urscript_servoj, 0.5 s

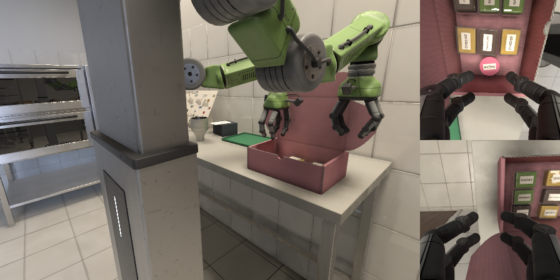R joints 5 -38 76 74 125 141 30, 413 -227 168, 4 0 -100, 0 100 0, 32, tips 18 -24 146, 18 24 146, -18 24 147, -18 -24 146. L joints -32 -29 74 59 46 -134 81, 394 19 128, 0 7 -100, -100 -1 0, 45, tips 19 31 147, 18 -31 147, -18 -31 146, -18 31 146. Torso joints 788. Base. Camera -269 -425 315, 61 75 -26, 77 -64 -4
servoj([0.0889, -0.6658, 1.3192, 1.2979, 2.1839, 2.4677, 0.5260]) # right
rq_move(190) # right
set_thumb([0.018, -0.024, 0.146]) # right
set_index([0.018, 0.024, 0.146]) # right
set_middle([-0.018, 0.024, 0.147]) # right
set_ring([-0.018, -0.024, 0.146]) # right
servoj([-0.5600, -0.4995, 1.2846, 1.0222, 0.8033, -2.3349, 1.4154]) # left
rq_move(163) # left
set_thumb([0.019, 0.031, 0.147]) # left
set_index([0.018, -0.031, 0.147]) # left
set_middle([-0.018, -0.031, 0.146]) # left
set_ring([-0.018, 0.031, 0.146]) # left
set_torso([0.788])
set_base([0.000, 0.000, 0.0000])

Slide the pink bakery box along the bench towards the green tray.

servoj([0.0013, -0.6351, 1.0287, 1.4207, 2.3545, 2.2200, 0.7841]) # right
set_middle([-0.018, 0.024, 0.146]) # right
servoj([-0.5592, -0.4975, 1.2836, 1.0207, 0.8034, -2.3347, 1.4145]) # left
set_base([0.000, 0.000, -0.0001])
